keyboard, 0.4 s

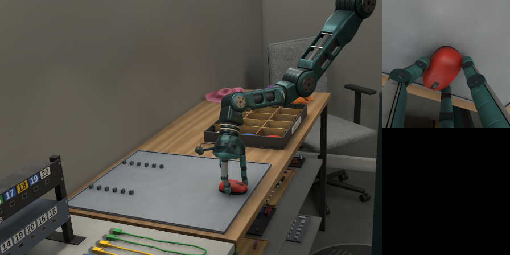R 80 662 1397, 4 100 8, 43 -9 90, 61, tips 0 -39 160, 33 19 164, -34 20 164. Base. Camera 701, -2 32 95, 100 7 0

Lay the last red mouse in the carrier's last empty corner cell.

> r31 x15 thumb 0 -1 0 index -1 -1 0 middle 1 -1 0
